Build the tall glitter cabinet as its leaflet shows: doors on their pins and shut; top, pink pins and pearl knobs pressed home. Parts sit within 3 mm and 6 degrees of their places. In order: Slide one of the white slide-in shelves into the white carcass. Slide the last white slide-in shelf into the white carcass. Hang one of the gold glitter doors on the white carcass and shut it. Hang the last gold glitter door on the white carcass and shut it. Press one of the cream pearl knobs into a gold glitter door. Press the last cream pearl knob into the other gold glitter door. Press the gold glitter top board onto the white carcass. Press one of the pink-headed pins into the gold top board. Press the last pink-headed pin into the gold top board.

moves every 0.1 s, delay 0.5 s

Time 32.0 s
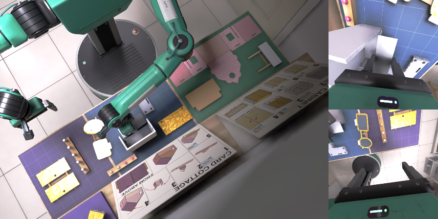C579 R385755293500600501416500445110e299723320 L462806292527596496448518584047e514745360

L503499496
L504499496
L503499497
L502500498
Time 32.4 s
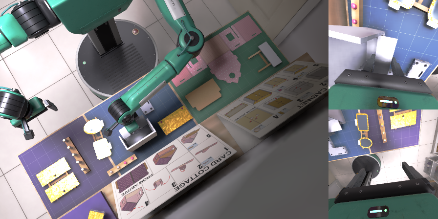C579 R385755293500600501416500445110e299723320 L464806290511598485445518582047e523748364

hold
hold
hold
hold
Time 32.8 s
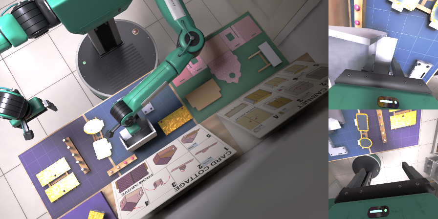C579 R385755293500600501416500445110e298723320 L465806288510598485445518582047e524749365

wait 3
L501499502500501499500
L502500501
L502500500
L502500499
L503500497
L504499495
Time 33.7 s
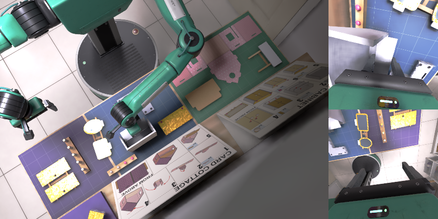C579 R385755293500600501416500445110e299723320 L465806288510598485445518582047e523749365

L505499494
L505499494
L504499496
L503499498
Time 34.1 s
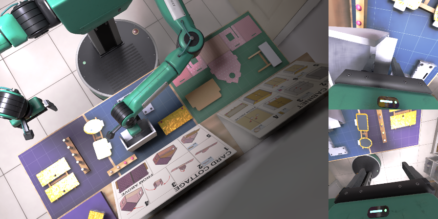C579 R385755293500600501416500445110e299723320 L466807287511598485446519582047e523749365

hold
hold
hold
hold
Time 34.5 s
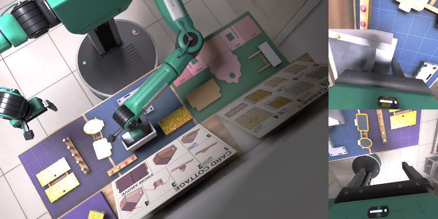C579 R385755293500600501416500445110e299723320 L467807284511598485446518582047e522748364

hold
L500499501500500500510
L500499501500500500507
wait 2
L500498502497500499500
L500496502493500497500
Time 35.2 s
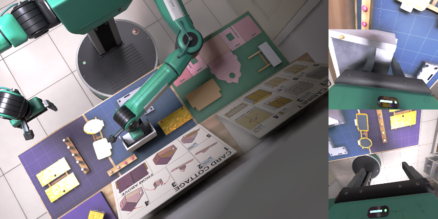C579 R385755293500600501416500445110e299723320 L468807283511598485446519582047e522748364

L499496502491500495500e504500502
L499496502492500495500e501511502
L499497502494500496500e500515502
L500497501496500498500e500512502
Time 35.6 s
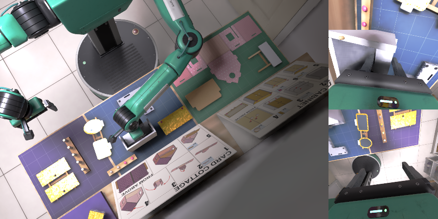C579 R385755293500600501416500445110e299723320 L468807283511598485446519582054e522748364

L500499501498500499500
hold
hold
L500498502499500500482
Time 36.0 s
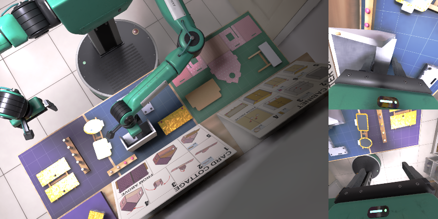C579 R385755293500600501416500445110e299723320 L468805284516595474448530580054e524749365

hold
hold
L501499501
L501499500
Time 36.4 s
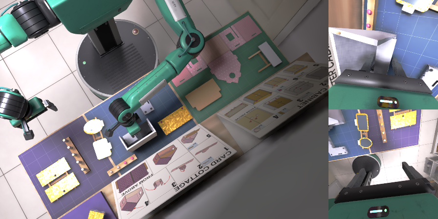C579 R385755293500600501416500445110e298723320 L468805284518594471448534578054e524752365

L503500497
L505500493
L506500493
L504499496
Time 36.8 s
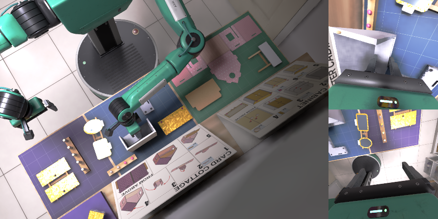C579 R385755293500600501416500445110e298723320 L467805284518594470448535578036e524752366

hold
hold
hold
L493496513e501505501
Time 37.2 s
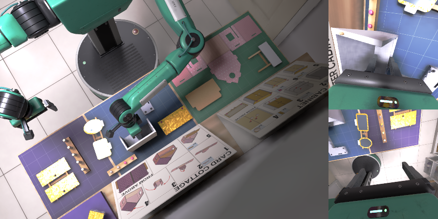C579 R385755293500600501416500445110e298723320 L469805282518594470448535578036e524752365

L484494525e499525504
L479493535e495547508
L483492540501502499497e493555512
L507493541502506498500e512535518
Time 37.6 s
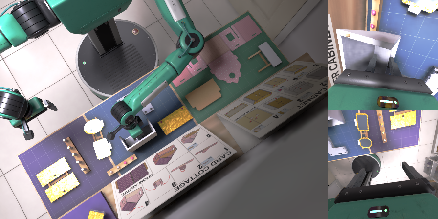C579 R385755293500600501416500445110e298723320 L470805281518594470448535578036e523752365

L534494539503510497496
L552497535504513497500
L558499533505515496500
L559500531505516496500
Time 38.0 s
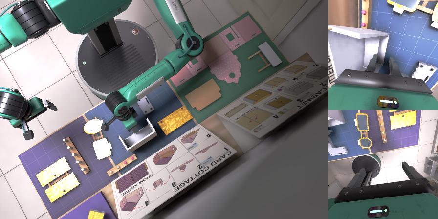C579 R385755293500600501416500445110e298723320 L463803291518594470449535578036e524762367

L559499530505515496495
L560500530505515497500
L559500530504515497497
L559500530504515497500
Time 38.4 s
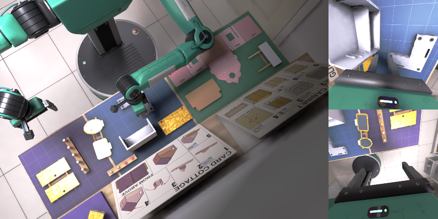C579 R385755293500600501416500445110e299723320 L477801306517594471463533587030e535771378

L558500529504515497500
L558500529504515497500e526486550
L558501529504514496495
L559500530504515496500
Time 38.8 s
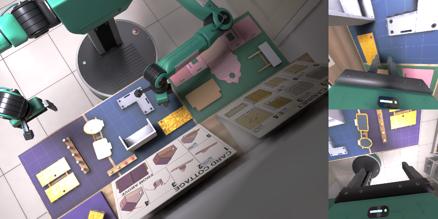C579 R385755293500600501416500445110e298723320 L502801318516595473486529595022e555768396

L558501530504515497500
L559501529504515498500
L559501529504515498497
L558500529503515497500
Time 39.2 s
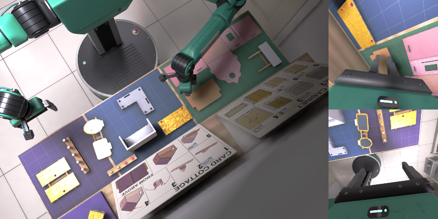C579 R385755293500600501416500445110e298724320 L524802329515596475506524597022e568763419

L558500529503515497500e503488538
L558501529503515497500e502487535
L558501528503515497500
L558501529504516497500
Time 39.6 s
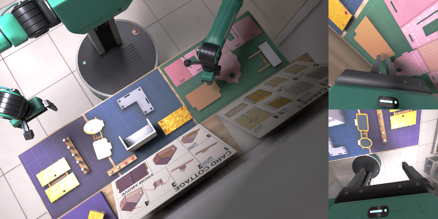C579 R385755293500600501416500445110e298724320 L553802343514596477530518594014e575759441

L557500529504516497500
L558501529503515498500
L558501529503515498500
L558501529503516497500
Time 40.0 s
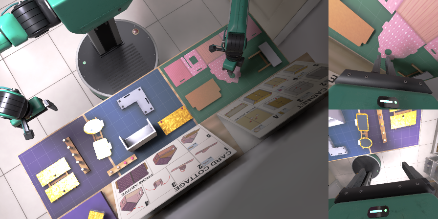C579 R385755293500600501416500445110e298723320 L578803355513597479551512585014e577754458

L556501528503515497500
L545503523502512498500
L533505516502509499500
L517506508501505499500
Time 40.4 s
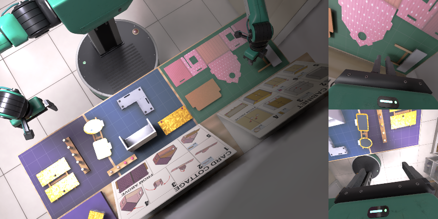C579 R385755293500600501416500445110e298724320 L603804366512597480569506572014e576751468

L505505503
L500503501
hold
hold
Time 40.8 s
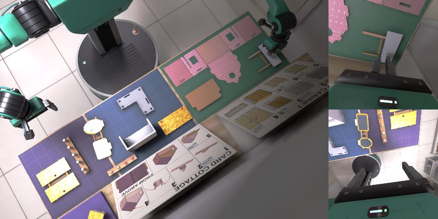C579 R385755293500600501416500445110e298724320 L624805377511598482582502557014e576751470

hold
hold
hold
hold
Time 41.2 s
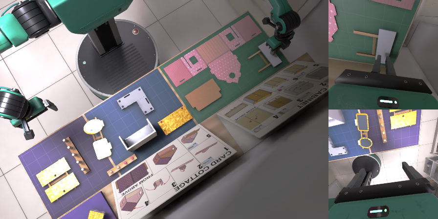C579 R385755293500600501416500445110e298724320 L627807378511598482584501555014e576751470

L498499500
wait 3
L499510500500501500500e500501497
L499520500499501499500e500503498
L499521500499501499500
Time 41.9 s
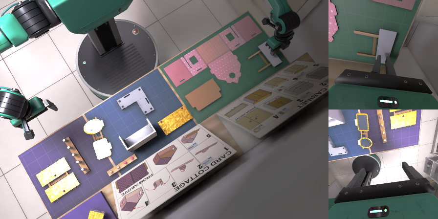C579 R385755293500600501416500445110e298724320 L627807378511598482584501555014e576751470

L499514502
L497506505
L494502509
L493502511
L493503511
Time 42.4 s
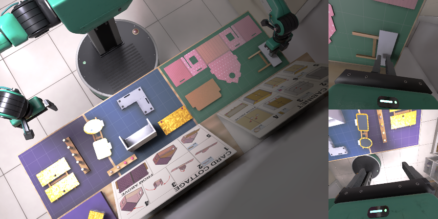C579 R385755293500600501416500445110e298723320 L627812377511598482584500554014e576752469

L495503508
hold
hold
hold
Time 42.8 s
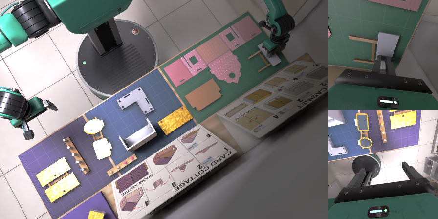C579 R385755293500600501416500445110e298723320 L626815378512597481584500554014e575752472

L499493502502500501506
L499483503504500502528
L498478503507500504500
L497479504510500507516
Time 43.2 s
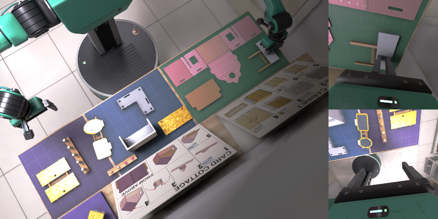C579 R385755293500600501416500445110e298723320 L624815382512597481584500554014e575752475

L497485504510500507500
L497491503508500506500
L498498503505500503500
L499502502502500501500
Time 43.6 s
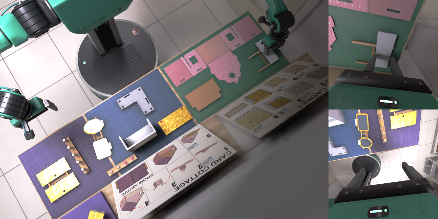C579 R385755293500600501416500445110e298723320 L624812382511598483584500554041e575751474

hold
hold
hold
hold
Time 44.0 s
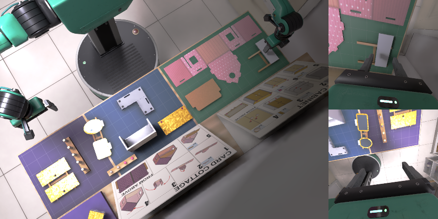C579 R385755293500600501416500445110e298723320 L623806384501600496584501554057e576750467

hold
L499510500
L499520499
L499522500
L499519500
L498512500
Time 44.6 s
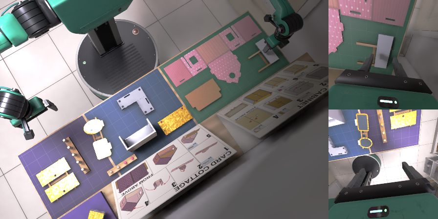C579 R385755293500600501416500445110e298724320 L623807384500600498584501554057e576750466

L499506500
L499502500
hold
hold
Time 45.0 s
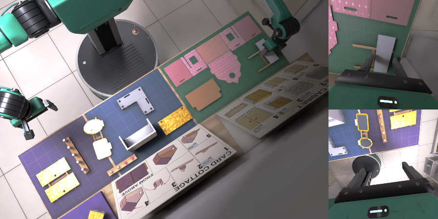C579 R385755293500600501416500445110e298723320 L623815384500600498584501554057e576752465

L499499501500499500460
L499499501500499500460
L500499501500500500460
L500499501500500500490
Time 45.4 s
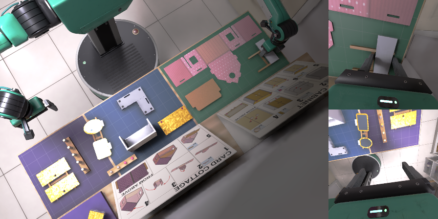C579 R385755293500600501416500445110e298724320 L623818383500600498584501554057e576754465

L499499501500500500490
L499499501500500500490
hold
hold
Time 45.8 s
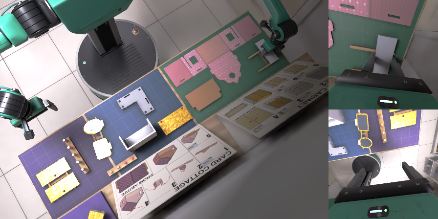C579 R385755293500600501416500445110e298724320 L623818383500600498584501555047e576754465

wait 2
L494487498500502500500
L486476494500504500500
L468478486499508500500
L451487479499512501500
L443492475499515502500e501498494
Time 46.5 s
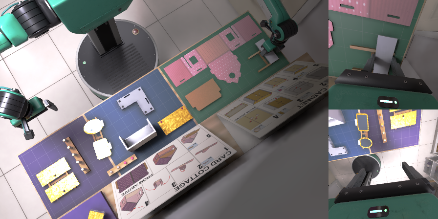C579 R385755293500600501416500445110e298724320 L623818383500600498584501555047e576754465

L442493473499516502500
L441493473499515502500
L440493473499515502500
L442493474498515502500
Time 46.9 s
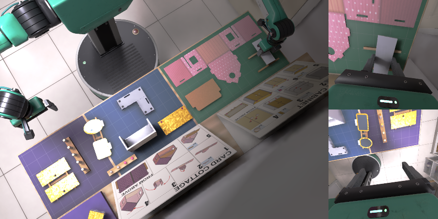C579 R385755293500600501416500445110e298723320 L613811379500600498588501547047e576752466

L442493473498516502500
L442493474498516502500
L442493473498515501500e499504468
L442493473498515501500e498502464
